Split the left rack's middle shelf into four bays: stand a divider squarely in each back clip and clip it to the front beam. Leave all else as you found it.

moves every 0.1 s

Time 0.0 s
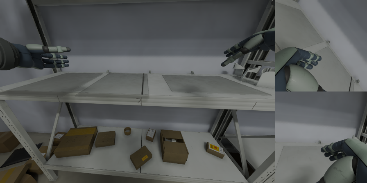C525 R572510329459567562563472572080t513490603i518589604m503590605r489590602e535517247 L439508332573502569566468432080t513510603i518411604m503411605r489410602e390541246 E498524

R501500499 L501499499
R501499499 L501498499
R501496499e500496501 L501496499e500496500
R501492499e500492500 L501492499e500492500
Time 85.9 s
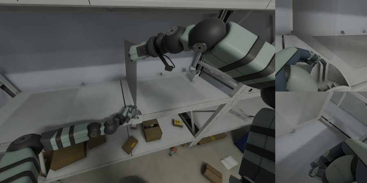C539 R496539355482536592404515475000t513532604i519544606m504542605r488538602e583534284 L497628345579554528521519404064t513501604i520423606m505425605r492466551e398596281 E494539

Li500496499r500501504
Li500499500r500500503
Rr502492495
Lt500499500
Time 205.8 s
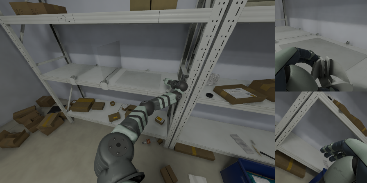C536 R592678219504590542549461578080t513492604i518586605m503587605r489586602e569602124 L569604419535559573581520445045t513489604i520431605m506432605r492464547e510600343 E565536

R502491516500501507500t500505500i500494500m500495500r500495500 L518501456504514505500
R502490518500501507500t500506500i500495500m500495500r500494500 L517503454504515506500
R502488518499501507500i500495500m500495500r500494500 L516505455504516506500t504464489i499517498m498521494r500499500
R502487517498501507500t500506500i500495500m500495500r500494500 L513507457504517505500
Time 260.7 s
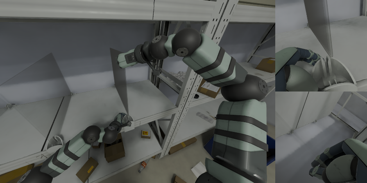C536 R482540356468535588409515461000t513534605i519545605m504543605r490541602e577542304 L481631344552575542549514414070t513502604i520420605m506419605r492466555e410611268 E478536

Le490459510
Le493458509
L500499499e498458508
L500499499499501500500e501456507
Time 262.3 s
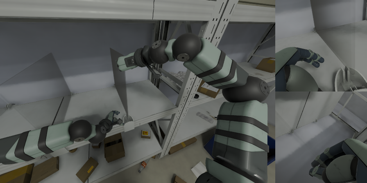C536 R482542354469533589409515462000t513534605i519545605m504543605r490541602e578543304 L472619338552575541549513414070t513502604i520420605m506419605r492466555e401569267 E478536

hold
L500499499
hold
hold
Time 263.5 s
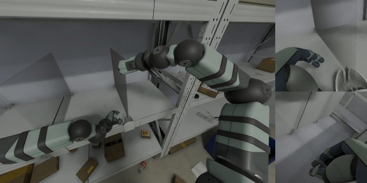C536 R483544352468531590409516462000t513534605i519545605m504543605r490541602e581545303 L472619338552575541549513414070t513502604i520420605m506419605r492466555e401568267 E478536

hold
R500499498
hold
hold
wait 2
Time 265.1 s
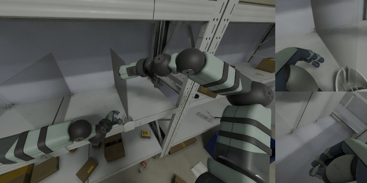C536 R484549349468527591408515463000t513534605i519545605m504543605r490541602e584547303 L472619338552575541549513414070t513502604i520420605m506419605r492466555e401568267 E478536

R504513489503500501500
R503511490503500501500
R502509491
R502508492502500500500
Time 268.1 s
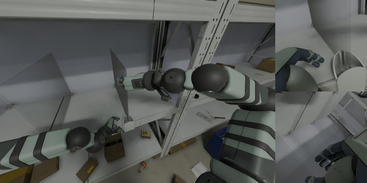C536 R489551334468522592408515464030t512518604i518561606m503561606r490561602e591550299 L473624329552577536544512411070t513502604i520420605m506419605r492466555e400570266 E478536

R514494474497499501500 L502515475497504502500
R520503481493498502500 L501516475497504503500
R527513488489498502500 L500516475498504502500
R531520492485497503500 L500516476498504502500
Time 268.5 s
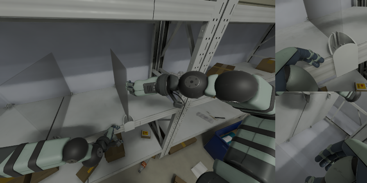C536 R499554327464532588409508460030t512518604i518561606m503561606r490561602e599554294 L473632318551580530539510408070t513502604i520420605m506419605r492466555e398572265 E478536

R531524494483497504500 L500516477498505502500
R530527496483498504500 L498518477498505503500
R528528497483498504500 L496519478498505502500
R525530497483499505500 L494519479498506502500
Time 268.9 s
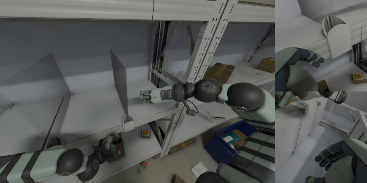C536 R512566325459551575410491457030t512518604i518561606m503561606r490561602e609570286 L472640309550583524531508405070t513502604i520420605m506419605r492466555e393577262 E478536

R523531496483500505500 L493519479498506502500e481525480
R521532496483501505500 L492520481499506502500
R519534497483502505500 L491521483500507502500
R517536497483503504500 L488521485500508503500
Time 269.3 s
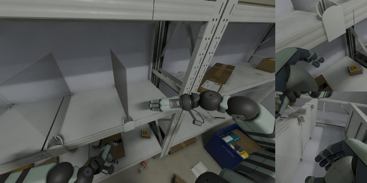C536 R521582324455565561411473464030t512518604i518561606m503561606r490561602e615584276 L468649301550585517522507403070t513502604i520420605m506419605r492466555e385589251 E478536

R515537497483503504500 L486521486501508503500
R513538497483504505500 L484522489502508502500
R511539497484505505500 L483522491502507502500
R508542497484505504500e503511480 L481520493503507503500
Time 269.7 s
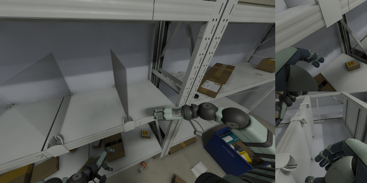C536 R526599323453575547412459478030t512518604i518561606m503561606r490561602e618594266 L462659297548587514511510401070t513502604i520420605m506419605r492466555e379597237 E478536

R506544498484506504500e503506480 L479520495504507503500
R504545498484507504500e502505484 L478519497505507503500
R502546497485508504500 L478518498505507504500
R499548497485508503500 L477517498505506504500
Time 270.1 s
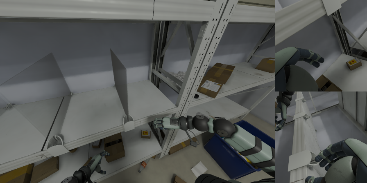C536 R528619322453582533413450498030t512518604i518561606m503561606r490561602e619596259 L452667296545588515500517401070t513502604i520420605m506419605r492466555e377600227 E478536

R497549498486509502500 L476516498506505504500
R494549498487509502500 L476515497507505505500
R492549497487509502500 L476514496507504505500
R490549498488509501500 L476513494507503506500
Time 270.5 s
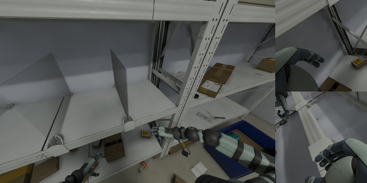C536 R525641322453586522416449520030t512518604i518561606m503561606r490561602e618596261 L441674295540589521492526404070t513502604i520420605m506419605r492466555e376601220 E478536

R488548498489509501500 L477511493507503506500
R489541498491508500500 L481509493506502506500
R490534498493507500500 L485507493505501505500
R492530498494507500500 L487505492505501504500
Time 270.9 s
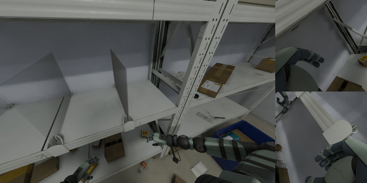C536 R520659321455588515419452536030t512518604i518561606m503561606r490561602e615591277 L433677293533590528486534407070t513502604i520420605m506419605r492466555e375601215 E478536

R492532499494507499500 L488505490505501505500
R489534499494507499500 L487505489505501506500
R485534498494506500500 L486504489505501505500
R486531498495506500500 L489504488505501505500
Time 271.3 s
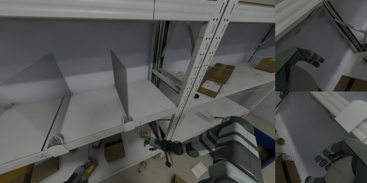C536 R515674321457590511423458548030t512518604i518561606m503561606r490561602e600587302 L428679288527590534482539410070t513502604i520420605m506419605r492466555e376601210 E478536

R489524497496505500500 L492503489504500504500
R494512498 L496501493502500502500
R498503499
R500500500500500500500
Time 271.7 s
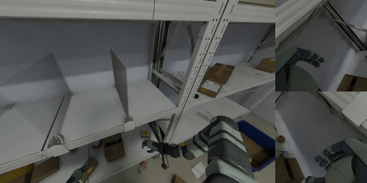C536 R513679321458590510425459551030t512518604i518561606m503561606r490561602e593593307 L426680286524590536480541411070t513502604i520420605m506419605r492466555e376601208 E478536

hold
R501499499
hold
hold
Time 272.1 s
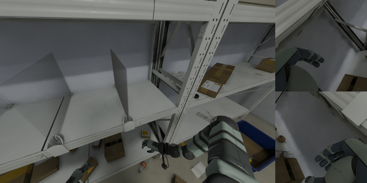C536 R513679320458590510425459552030t512518604i518561606m503561606r490561602e593593307 L426680286524590536480541411070t513502604i520420605m506419605r492466555e376601208 E478536

R502500500
L501499500
hold
R501499499
hold
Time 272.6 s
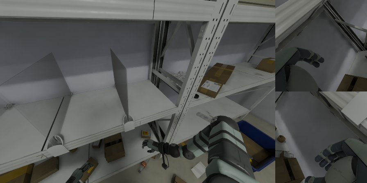C536 R513679321458590510425459551030t512518604i518561606m503561606r490561602e593593307 L426680287524590536480541411070t513502604i520420605m506419605r492466555e376601208 E478536

hold
hold
hold
hold
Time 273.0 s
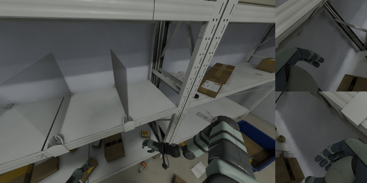C536 R513679321458590510425459551030t512518604i518561606m503561606r490561602e593593307 L426680287524590536480541411070t513502604i520420605m506419605r492466555e376601208 E478536

hold
hold
hold
hold
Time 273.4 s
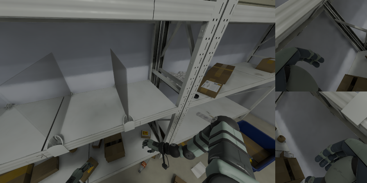C536 R513679321458590510425459551030t512518604i518561606m503561606r490561602e593593307 L426680287524590536480541411070t513502604i520420605m506419605r492466555e376601208 E478536

done
